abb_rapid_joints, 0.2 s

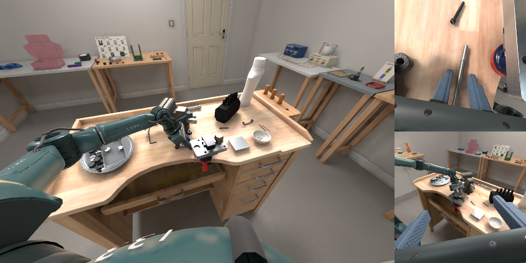R joints 25 60 19 102 129 -90 126, 399 -321 647, 28 92 -27, 95 -22 24, 110. L joints 58 43 -69 84 -96 59 -33, 551 168 286, 22 -46 -86, -91 -43 0, 27. Torso joints 490. Base. Head 14 41. Camera 111 21 776, 73 19 -66, 25 -97 0
T_ROB_R: MoveAbsJ [24.9,59.7,19.4,102.0,128.8,-89.6,125.7], vmax, fine, tool0;
T_ROB_R: g_MoveTo 110.0;
T_ROB_L: MoveAbsJ [57.8,43.4,-68.5,83.6,-96.3,59.0,-33.2], vmax, fine, tool0;
T_ROB_L: g_MoveTo 27.1;
Set_torso [489.7];
Set_base [0.0,0.0,0.0];
Set_head [14.5,41.4];

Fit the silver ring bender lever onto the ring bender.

T_ROB_L: g_MoveTo 0.1;
Set_base [0.0,-0.1,0.0];
